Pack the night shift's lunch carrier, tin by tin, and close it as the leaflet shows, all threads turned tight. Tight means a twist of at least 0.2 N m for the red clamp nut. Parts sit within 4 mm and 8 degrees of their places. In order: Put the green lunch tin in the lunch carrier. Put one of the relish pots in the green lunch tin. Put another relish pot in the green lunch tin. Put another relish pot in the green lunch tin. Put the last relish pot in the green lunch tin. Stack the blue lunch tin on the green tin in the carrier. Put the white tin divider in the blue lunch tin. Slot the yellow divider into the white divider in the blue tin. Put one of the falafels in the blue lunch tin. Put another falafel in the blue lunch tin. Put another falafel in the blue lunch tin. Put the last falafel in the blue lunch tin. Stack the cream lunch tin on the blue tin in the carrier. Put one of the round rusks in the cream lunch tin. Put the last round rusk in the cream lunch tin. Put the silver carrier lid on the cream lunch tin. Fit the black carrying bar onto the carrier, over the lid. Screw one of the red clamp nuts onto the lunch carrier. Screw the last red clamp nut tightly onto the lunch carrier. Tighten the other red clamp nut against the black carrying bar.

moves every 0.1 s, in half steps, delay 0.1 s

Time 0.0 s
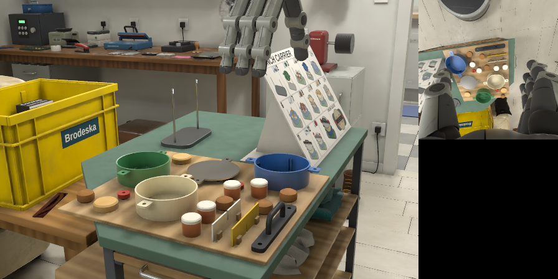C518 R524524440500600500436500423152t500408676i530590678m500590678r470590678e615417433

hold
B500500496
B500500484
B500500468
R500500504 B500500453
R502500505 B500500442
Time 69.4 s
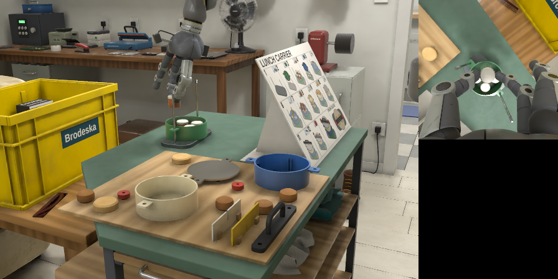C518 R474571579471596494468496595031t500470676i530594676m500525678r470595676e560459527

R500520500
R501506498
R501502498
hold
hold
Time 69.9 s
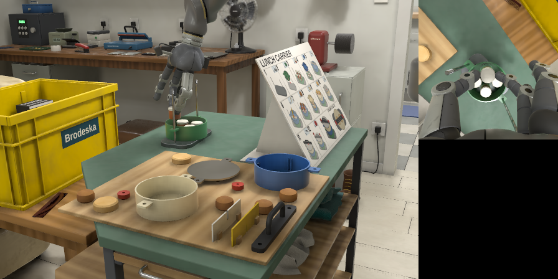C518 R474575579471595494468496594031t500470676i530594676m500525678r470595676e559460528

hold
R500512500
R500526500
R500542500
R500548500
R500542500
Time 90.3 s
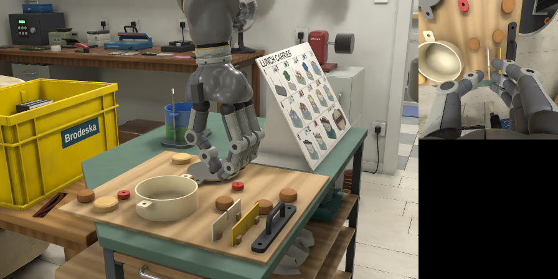C518 R504575440509600495585490448010t500480675i530514677m500514677r470515677e554440487

R502520494500496500500t500500501i500501500m500501500r500501500
R500506500t500496503i500504502m500504502r500504502
hold
Rm500502501
Rr500501500
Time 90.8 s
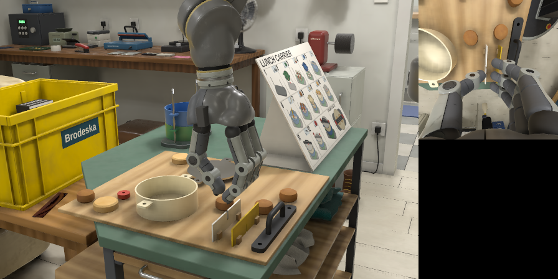C518 R504579438509600496587490452011t500481676i530516678m500516678r470516678e553441486

R500500500
hold
hold
R500512500499500502500
R500524500
R500538500
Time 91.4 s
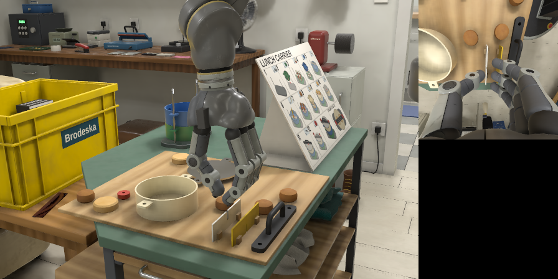C518 R504582438508600495587491452012t500481676i530516678m500516678r470517678e552443486

R500546500
R500540500
R500526500
hold
R502502501
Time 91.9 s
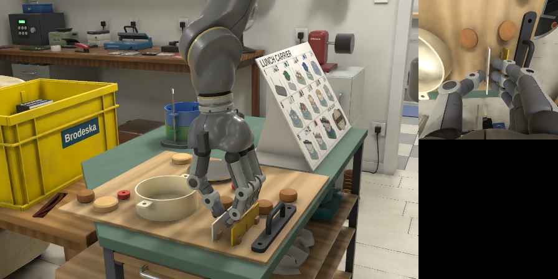C518 R504591438508600495587490452012t500481676i530516678m500516678r470517678e548448485

hold
Rt500505500i500495500m500495500r500496500
R500500500r500495500
Rt500505500i500494500m500494500r500495500
Rt500505500i500494500m500494500r500495500
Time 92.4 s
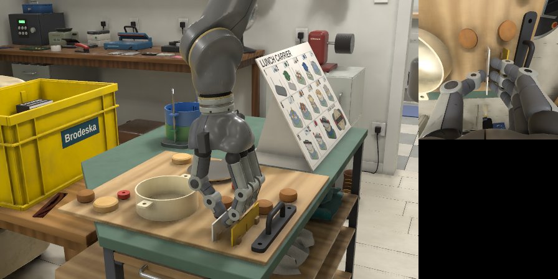C518 R504591438508600495587491452003t500485676i530512678m500512678r470513678e548448485

Rt500505500i500495500m500495500r500495500
Rt500501500i500499500m500499500r500499500
Rt500504498i500498499m500498499r500499499
Rt500508496i500496498m500496498r500497498
Rt500510495i500495497m500495497r500496497
R500498500r500496498
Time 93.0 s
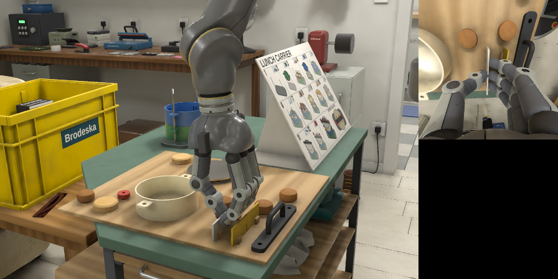C518 R504591438508600495587491452000t500487676i530509678m500509678r470510678e548448485

R500492500t500510496i500494498m500494498r500495499
R500482500r500495499
R502466501
R501454503500502500500
R503456516500510500500
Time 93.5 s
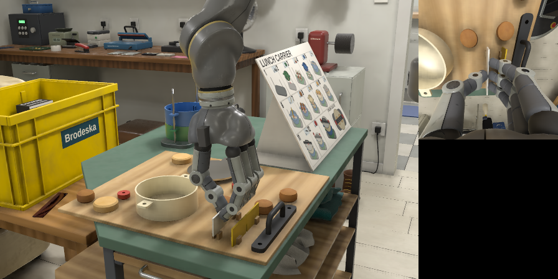C518 R504585438508600495587491452000t500488676i530508678m500509678r470510678e551443486

R504466536500522500500
R507470567498538499500
R511466591498552499500e546458536
R512460611500564500500
R508458622501572498500
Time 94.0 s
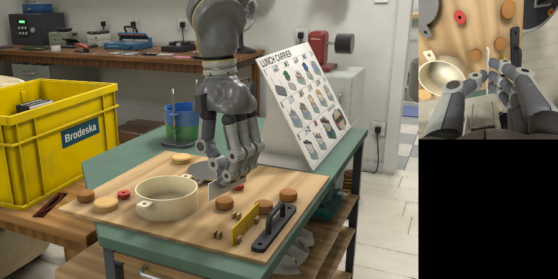C518 R506575455506600492566491425000t500488676i530508678m500509678r470510678e563432494

R506458626501574498500
R502456627500574500500
R499456623500574500500
R495456624501574498500
R491456622501574498500
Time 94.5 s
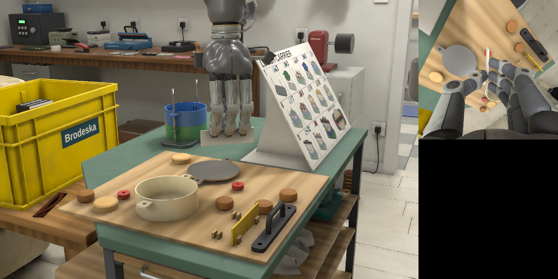C518 R507563489499600490501490400000t500488676i530508678m500509678r470510678e578424502

R487456621500574500500
R483456620500574500500
R479458620500574500500
R475464619500574500500
R473472618500574500500
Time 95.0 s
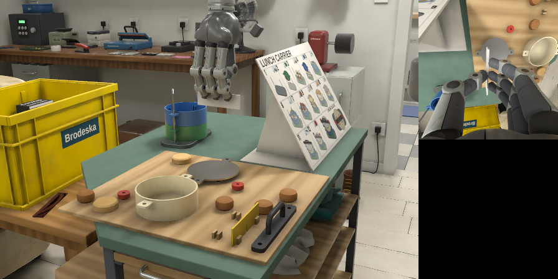C518 R502551523493599492434490425000t500488676i530508678m500509678r470510678e582423507

R469482619501574498500
R465490617503574499500
R461496616502574501500
R459498617501574503500
R456500614502572501500
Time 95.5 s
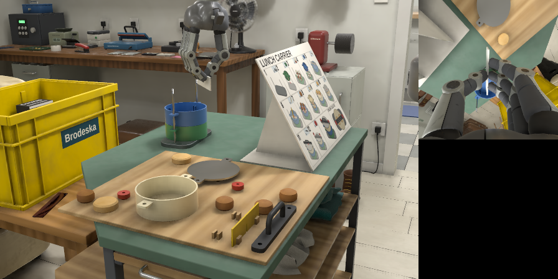C518 R493547556491600498401491487000t500488676i530508678m500509678r470510678e573433514

R454502607502568501500
R457506587502556501500
R467512567502542501500
R479530539502526501500
R489552517501512503500
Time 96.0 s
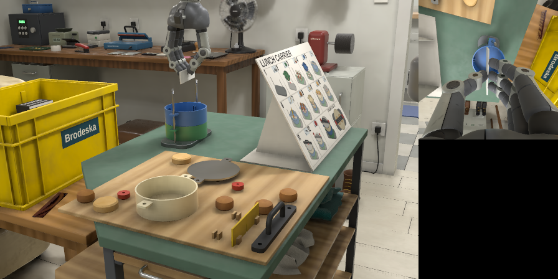C518 R482549580492600503409491539000t500488676i530508678m500509678r470510678e561450521

R496564505501504503500
R499562502
R500544500
R501522498
R503508499
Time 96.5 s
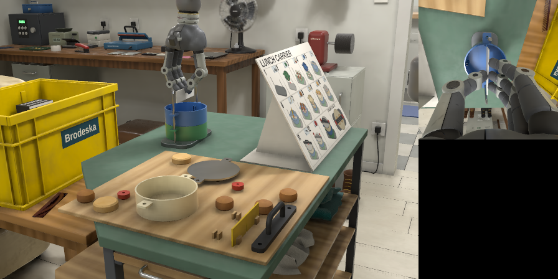C518 R481563582491600504410491543000t500488676i530508678m500509678r470510678e559455523

hold
hold
hold
hold
R498510499502502501500
R498520499502504501500
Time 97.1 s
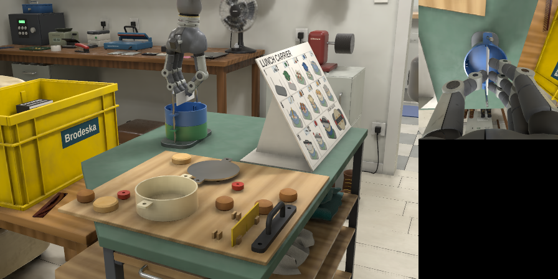C518 R481564582491599504410490543000t500488676i530508678m500509678r470510678e559455523

R498526499
R500524500
R500520500
R500514500
R500512500
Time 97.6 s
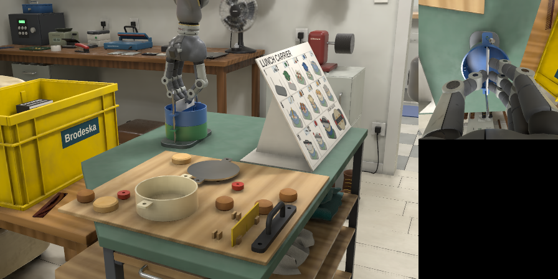C518 R481570581491599505411490544000t500488676i530508678m500509678r470510678e557458524

R500516500
R500524500
R500528500
R502524501
R502516501
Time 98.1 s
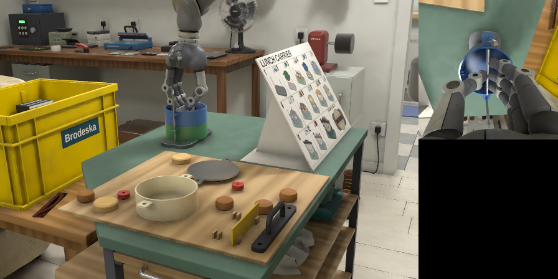C518 R481576581491599505411490544000t500488676i530508678m500509678r470510678e556461525

hold
R500502500
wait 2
Rt500507497i500496498m500496498r500497498
Rt500502499i500499499m500498499r500499499
Rt500499500i500501500m500501500r500501500
Rt500498500i500502500m500502500r500502500
Rt500497500i500503500m500504500r500503500
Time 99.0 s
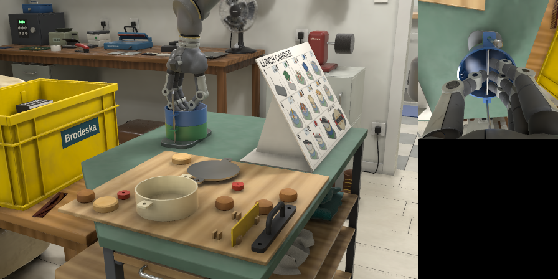C518 R481578581491599505411490544001t500486676i530510678m500510678r470511678e556461525

Rt500496500i500504500m500505500r500504500
Rt500495500i500507500m500506500r500505500
Rt500497500i500505500
Rr500502500
hold
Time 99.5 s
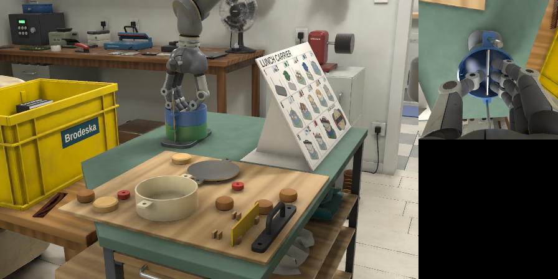C518 R481578581491599505411490544012t500482676i530516678m500517678r470516678e556462525

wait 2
R500494500t500499500i500501500m500501500r500501500
R500484500
R500464500
R500444500
R501424496
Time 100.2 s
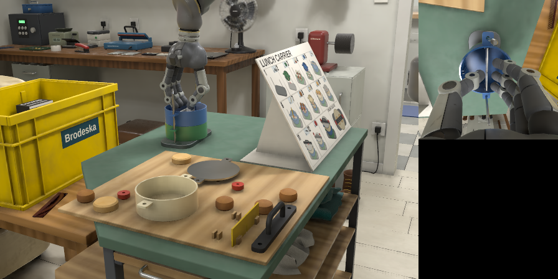C518 R481570582491599505411489544013t500481676i530517678m500518678r470517678e557458524

R502414488
R506414468500502500500
R510420444
R515440418
R521462399
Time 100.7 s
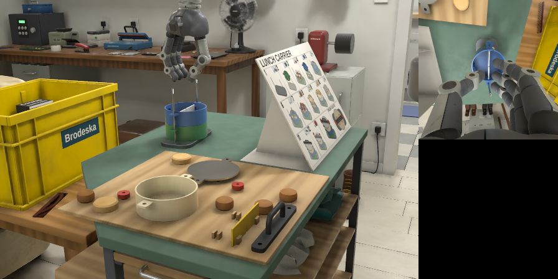C518 R483549570490599505411489545014t500481676i530517678m500518678r470517678e564440514

R521482386
R523494381
R524500379
R523500381498502499500
R523500381
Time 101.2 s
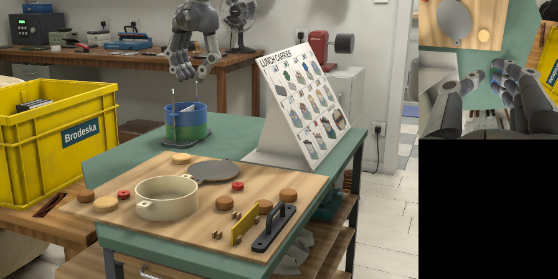C518 R490547537490599506412488545014t500481676i530517678m500518678r470517678e572426496

R523500381
R523500381499500497500
R523500381
R523500381
R523500381498502499500
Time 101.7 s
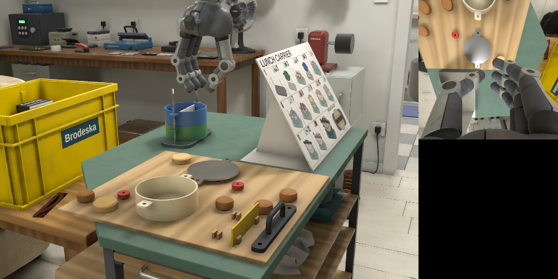C518 R496547504491599505412489546014t500481676i530517678m500518678r470517678e579418482

R522500382
R522500382
R523500381
R523506381
R524524383
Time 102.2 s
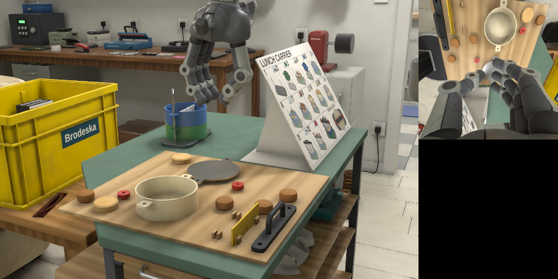C518 R502547471491599505412489546014t500481676i530517678m500518678r470517678e585415470

R522542384498502499500
R522560389
R521572392
R520582401
R518584413
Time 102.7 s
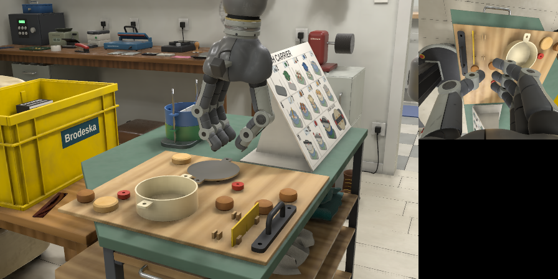C518 R508565441491599505413490547014t500481676i530517678m500518678r470517678e576421456

R514576435
R508564460
R503540482
R500518494
R502506501
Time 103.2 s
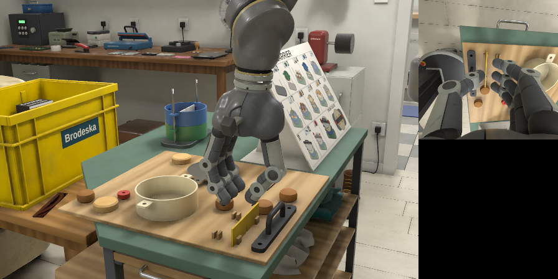C518 R510579430491599505413490547014t500481676i530517678m500518678r470517678e569429447

R501502503500500500500
hold
hold
hold
R499512502498502499500
R499526502
